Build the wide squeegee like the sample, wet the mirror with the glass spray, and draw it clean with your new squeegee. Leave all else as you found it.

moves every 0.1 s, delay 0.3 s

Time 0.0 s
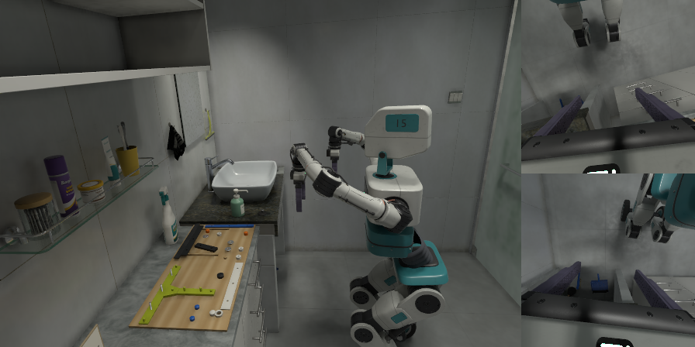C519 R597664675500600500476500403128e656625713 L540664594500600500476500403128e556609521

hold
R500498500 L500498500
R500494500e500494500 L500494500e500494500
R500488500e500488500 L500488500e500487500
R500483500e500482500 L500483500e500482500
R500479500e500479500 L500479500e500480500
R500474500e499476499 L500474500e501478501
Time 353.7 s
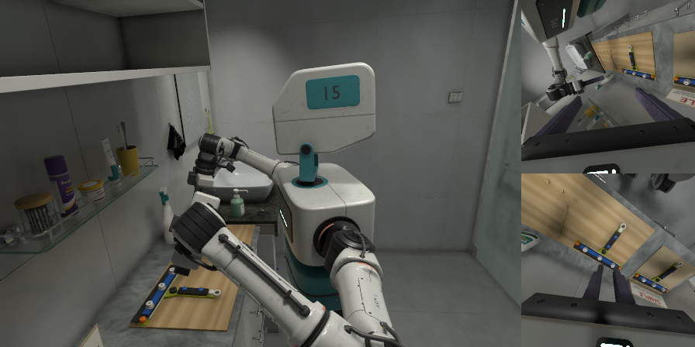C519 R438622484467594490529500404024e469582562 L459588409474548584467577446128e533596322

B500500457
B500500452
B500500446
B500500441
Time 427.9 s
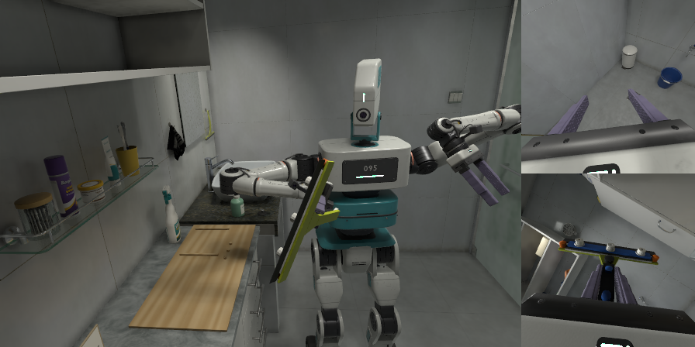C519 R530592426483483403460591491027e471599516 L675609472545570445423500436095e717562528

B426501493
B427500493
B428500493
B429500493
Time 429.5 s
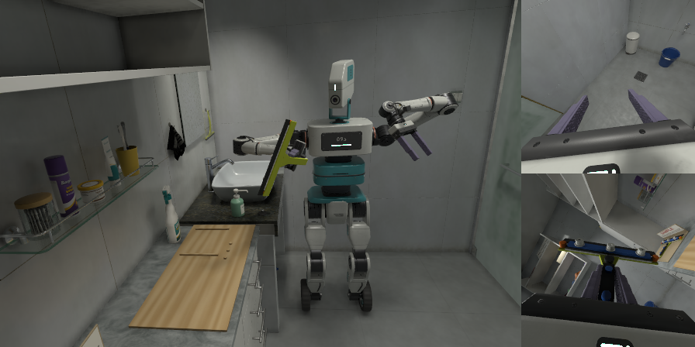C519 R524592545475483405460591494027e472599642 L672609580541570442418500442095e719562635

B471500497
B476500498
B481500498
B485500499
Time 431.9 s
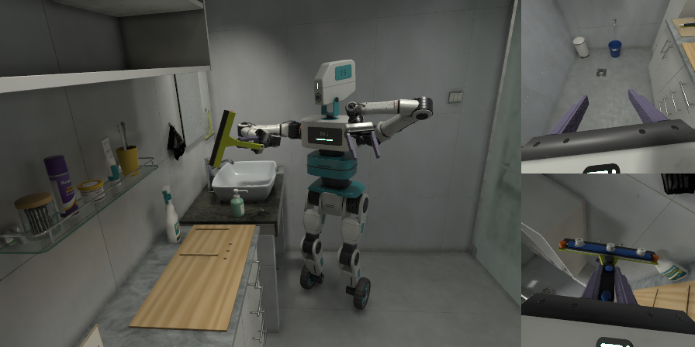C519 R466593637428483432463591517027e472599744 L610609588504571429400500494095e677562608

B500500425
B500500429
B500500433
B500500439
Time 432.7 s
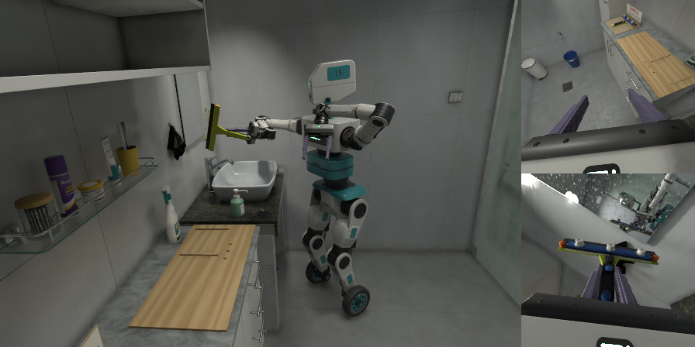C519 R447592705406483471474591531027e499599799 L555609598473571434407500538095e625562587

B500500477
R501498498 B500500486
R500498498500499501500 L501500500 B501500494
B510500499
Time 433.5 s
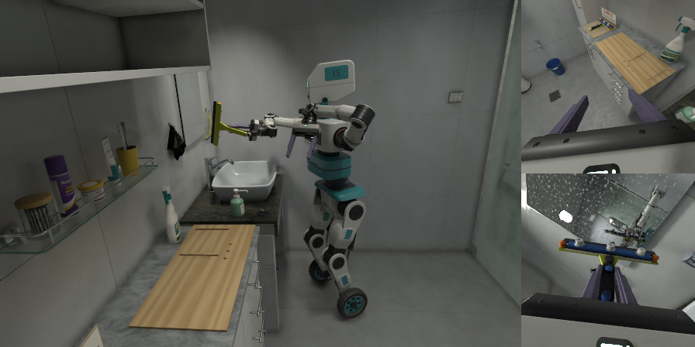C519 R447592728403483484478591534027e512599813 L539609606463570439414499551095e605562585

hold
hold
hold
hold
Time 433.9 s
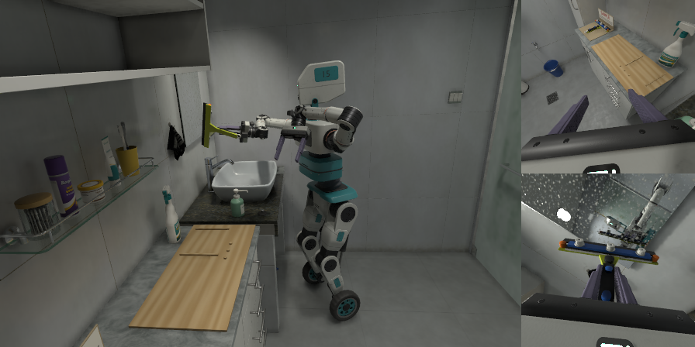C519 R433593723403483484479591535027e499599809 L525610602464571439414500551095e592562580

hold
R500499500
hold
hold
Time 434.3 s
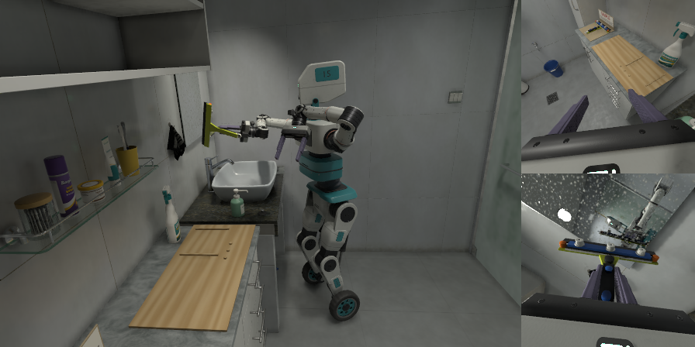C519 R434592723403483484478591534027e499599809 L526609602463570439414500551095e592562580

hold
R500497501501500501500 L499500501501501500500
R500493502502501502500 L496499504502501501533
R501483504505503502500 L489498510506503503500
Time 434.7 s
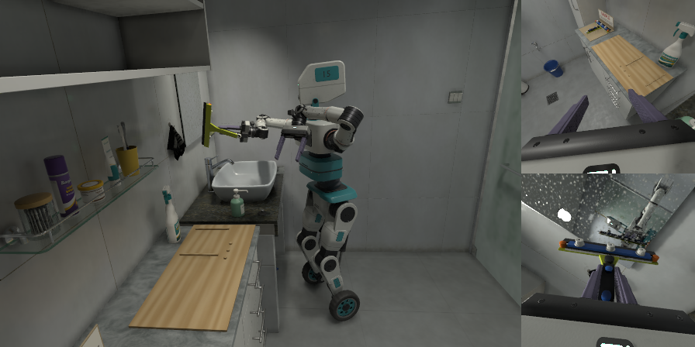C519 R434592723403483484478591534027e499599809 L525609602463570439414500551095e592562580

R500473507508504503500 L480497517509506505500
R500461511512506504500 L472496523514508508500
R500453515514508505500 L465494530517511510500
R500448515515508506500e506477502 L461493534519512510500e499509495
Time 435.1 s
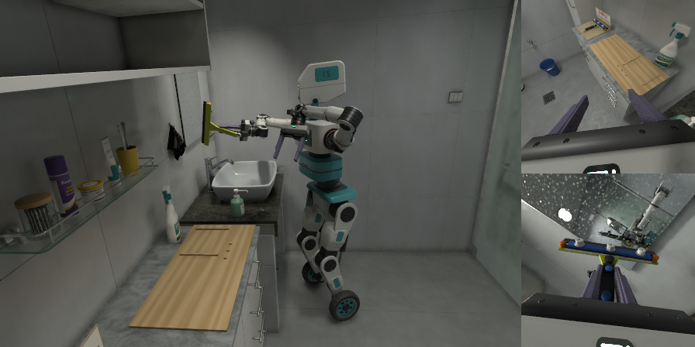C519 R434590724403483486479590538027e499598809 L523609604461572443416496553095e592563580

R499446515516508506500 L460492535520512511500e498509495
R500445516517509506500 L460490536520513512500e497512494
R501445516517509506500 L460490536520513512500e495514494
R501445514517509506500 L461488536521513511500e494515494
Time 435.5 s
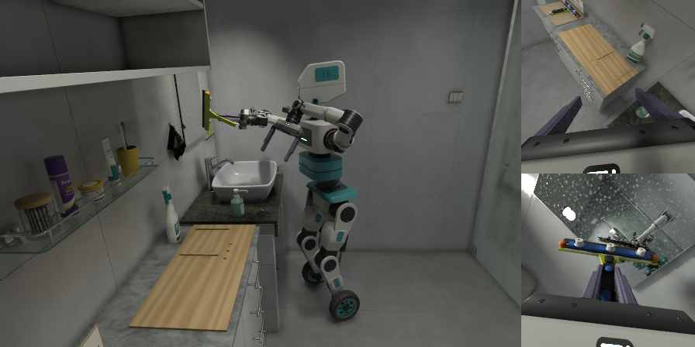C519 R434574729402482491480581555027e502590810 L511607614447577464424476560128e591566579

R501445513517509506500 L463485535521513511500e493515494
R502445512516508505500 L468479532521513512500e495515494
R503445512516508505500 L475473530521513512500
R504445511516508506500 L482464526520513512500
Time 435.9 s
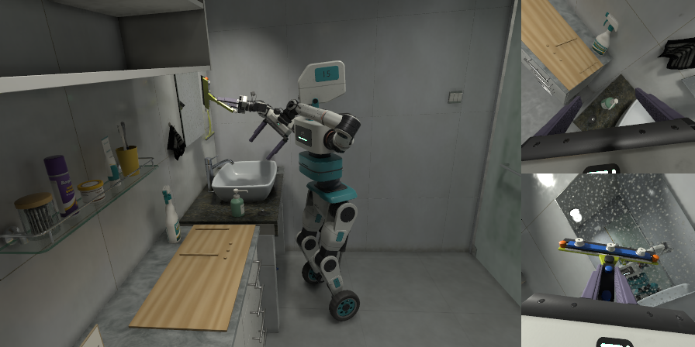C519 R434547736403476499484560578027e505580810 L491602632430572503444443560128e588571576

R504445510516509506500 L487458523520513512500
R503445509516509505500 L490454521521512511500
R504445509516508505500 L492452519521512511500
R504446509515508505500 L493451519520513511500e489513498
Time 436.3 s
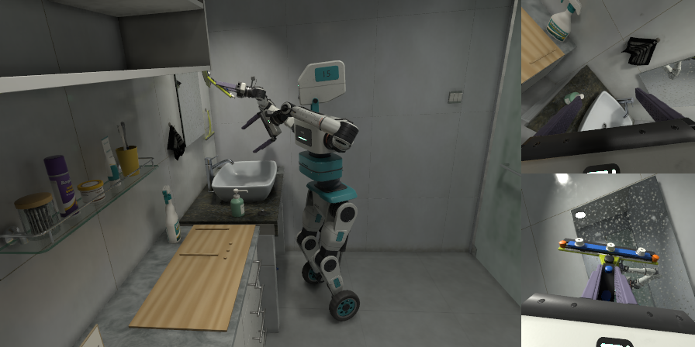C519 R434524742405470504492538592027e507572808 L480590646424554537466419547128e586577574

R504450509514508505500 L493452519520513511500e484513500
R503458507512506505500 L494453518520512511500e479516501
R503468505509504504500 L495456516519511510500e476519502
R502480503506503502500 L496463513515509509500e476516504
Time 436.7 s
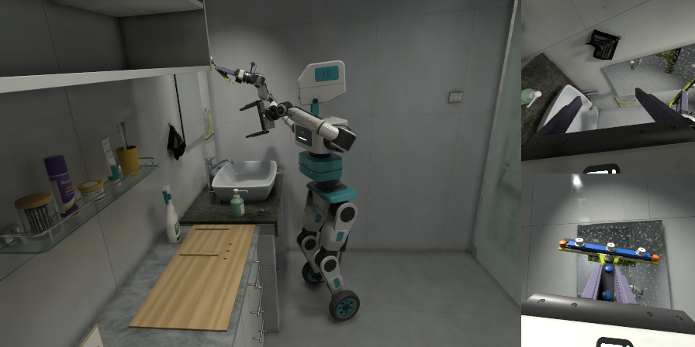C519 R436503745407465508501517598027e509563804 L477572653426530560484405527128e582583573

R501490501503502502500 L497472510511507507500
R501495500 L499483506508504504500
L500492503504502502500
R501499500500500500500
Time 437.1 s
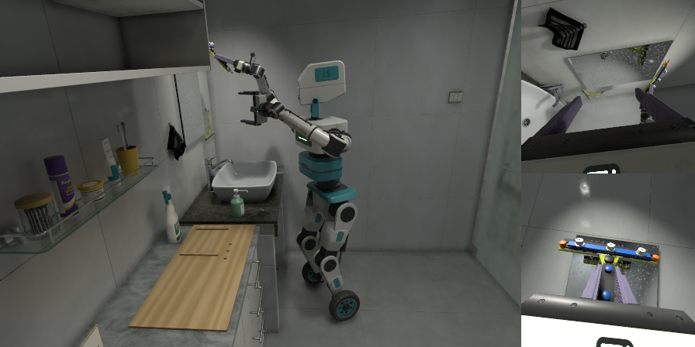C519 R437486748409459509510500600027e512558801 L474551661437497578502400498128e573589574

hold
hold
R500499500
hold
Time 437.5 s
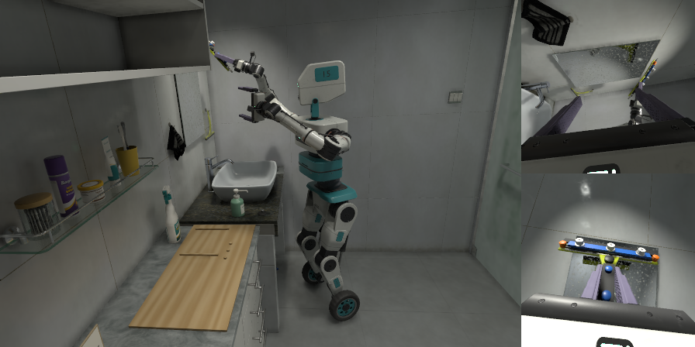C519 R437485748409459509510500599027e512558801 L474546663441489580506401491128e569592575

R497498500
R493495499
R485490497500500500500
R478485496e498490485
R472482494500500500500
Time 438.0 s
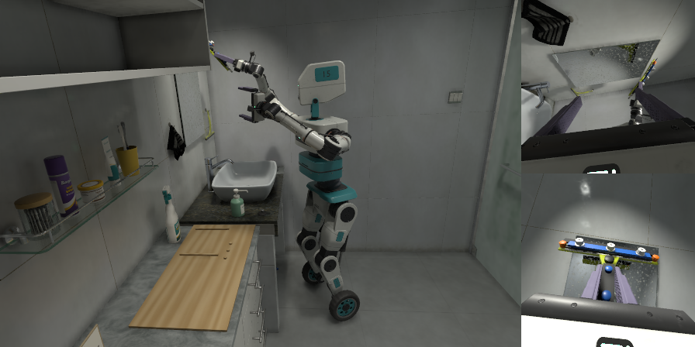C519 R436485748409459509510500599027e512558800 L474546663441489580506401491128e569592575

R469480495500500500500
R467480494500500499500
R468480494
R470481495500501500500
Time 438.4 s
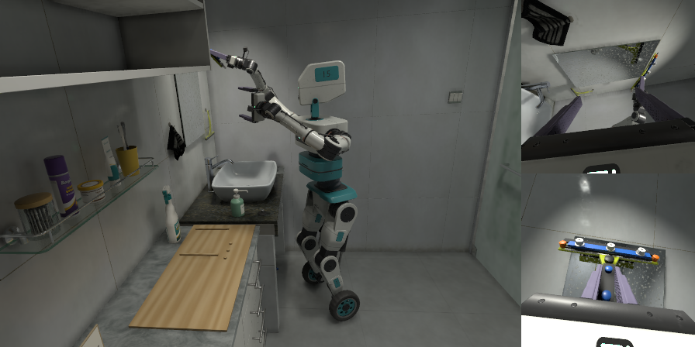C519 R425478746409461509510500599027e510554794 L474546663440489580506401491128e569592575

R473484496
R479490497
R485495499
R490497501
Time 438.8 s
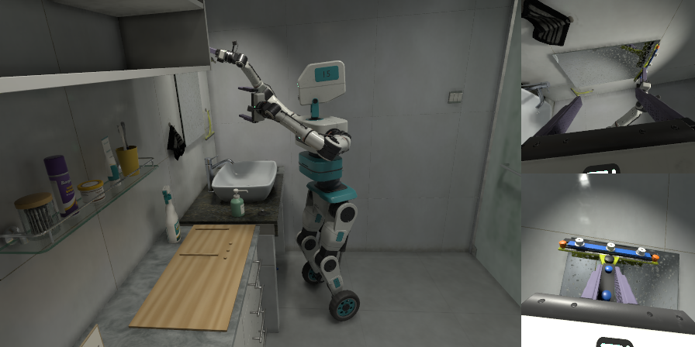C519 R411471745408463510511500599027e507550781 L474546663440489580506401491128e569592575

R494498501
R496499501
R495500501
L499500500
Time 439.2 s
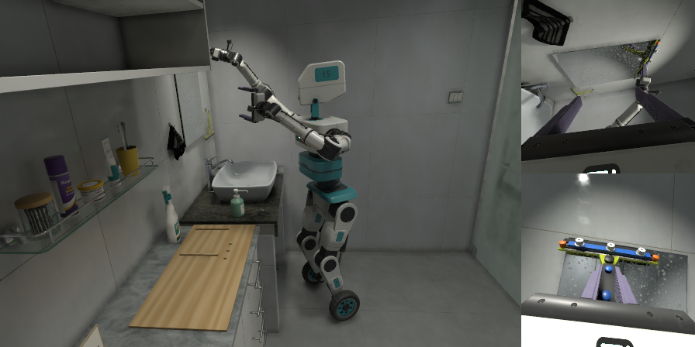C519 R405469744408462510511500599028e506549773 L474546663440489580506401491128e569592575

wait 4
R496501501
R496505501
R496510500
R497517501500500498500
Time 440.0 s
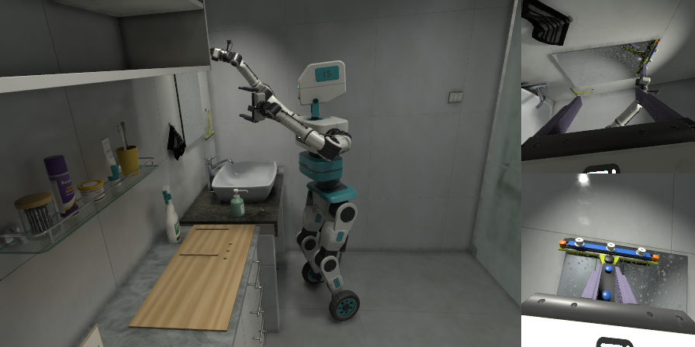C519 R405469744408461510511500599028e505549772 L474546663441489580506401491128e569592575

R498521501500500497500
R498523501500500497500
R497523501500500497500
R497522501500500497500
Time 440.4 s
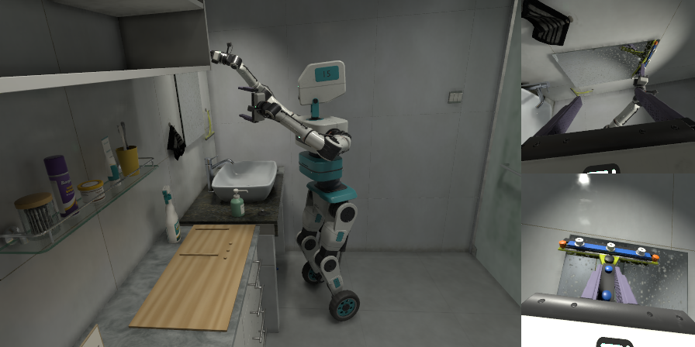C519 R405472744409461510511500599028e504551776 L474546663441489580506401491128e569592575

R497523501e500505512
R497524500500500497500
R498524501
R498524501499500497500
